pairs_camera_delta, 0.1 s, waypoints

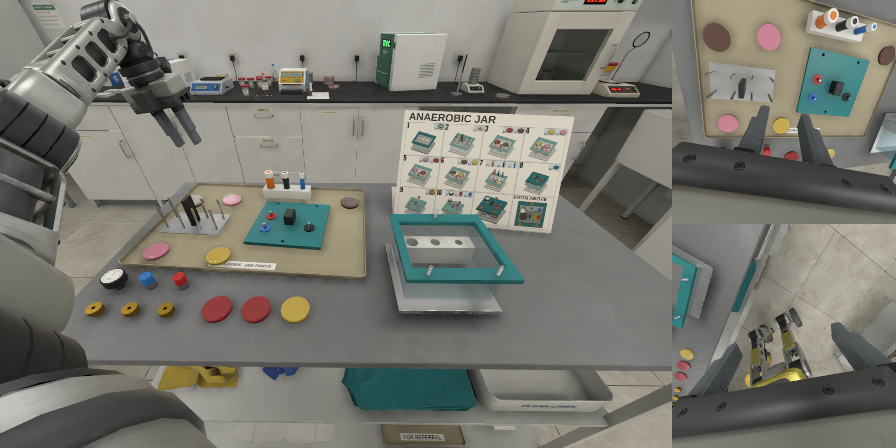R 361 47 87, 0 78 62, 68 46 -57, 110. L -336 -191 572, 21 71 67, 97 -5 -25, 36. Base. Camera 450, 0 -78 -62

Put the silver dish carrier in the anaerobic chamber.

R: position x=+0 y=+0 z=+0 rotation rx=-0.1 ry=+0.0 rz=+0.0 | L: position x=-27 y=+8 z=-6 rotation rx=-3.1 ry=-6.1 rz=+3.8 | base forward=+0 left=+0 turn_left=+0.0
